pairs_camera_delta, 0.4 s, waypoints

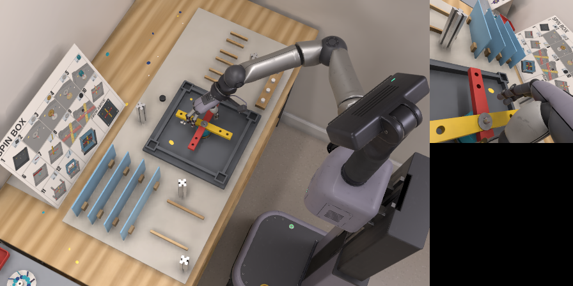R -36 -74 1681, -6 52 85, -95 24 -21, 68, tips 13 -1 105, 19 79 107, 5 81 106, -8 34 55. Base. Camera 1608, 6 -41 -91

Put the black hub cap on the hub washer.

position x=-28 y=-31 z=-5 rotation rx=+0.5 ry=+7.2 rz=+13.6 grip=-30 thumb thumb_x=+0 thumb_y=+15 thumb_z=+0 index index_x=+0 index_y=-13 index_z=-1 middle middle_x=+0 middle_y=-15 middle_z=+0 ring ring_x=+0 ring_y=+0 ring_z=+0 | base forward=+0 left=+0 turn_left=+0.0
